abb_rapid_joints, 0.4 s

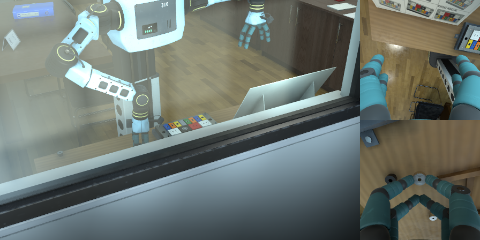R joints 72 59 -117 118 -121 64 -86, 325 -242 47, -3 -8 -100, 91 -40 0, 15, tips 18 -16 131, 19 15 131, -19 5 128, -19 -7 128. L joints 117 98 -103 133 -83 103 -54, 322 360 337, 0 0 -100, 0 -100 0, 112, tips 19 66 131, 19 -66 131, -19 -66 131, -19 66 131. Torso joints 788. Base. Camera 1537 -896 966, -71 49 -51, 59 81 -3
T_ROB_R: MoveAbsJ [72.4,58.8,-116.8,118.2,-121.4,64.1,-85.7], vmax, fine, tool0;
T_ROB_R: g_MoveTo 14.6;
T_ROB_R: Set_thumb [18.2,-15.6,130.6];
T_ROB_R: Set_index [18.6,15.2,130.8];
T_ROB_R: Set_middle [-18.6,5.0,127.6];
T_ROB_R: Set_ring [-18.6,-7.0,127.8];
T_ROB_L: MoveAbsJ [117.5,97.8,-102.8,132.6,-82.7,102.9,-54.0], vmax, fine, tool0;
T_ROB_L: g_MoveTo 111.7;
T_ROB_L: Set_thumb [18.6,66.1,131.0];
T_ROB_L: Set_index [18.6,-66.1,131.1];
T_ROB_L: Set_middle [-18.6,-66.1,131.0];
T_ROB_L: Set_ring [-18.6,66.1,131.0];
Set_torso [788.3];
Set_base [0.0,0.0,0.0];

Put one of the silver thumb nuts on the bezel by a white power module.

T_ROB_R: MoveAbsJ [77.6,42.3,-115.0,117.4,-115.6,69.2,-101.3], vmax, fine, tool0;
T_ROB_R: g_MoveTo 0.0;
T_ROB_R: Set_thumb [18.2,-5.5,127.2];
T_ROB_R: Set_index [18.6,-1.8,123.8];
T_ROB_R: Set_middle [-18.6,-2.1,123.9];
T_ROB_R: Set_ring [-18.6,0.1,124.7];
T_ROB_L: MoveAbsJ [117.6,97.7,-102.7,132.5,-82.6,103.1,-54.0], vmax, fine, tool0;
Set_torso [787.2];
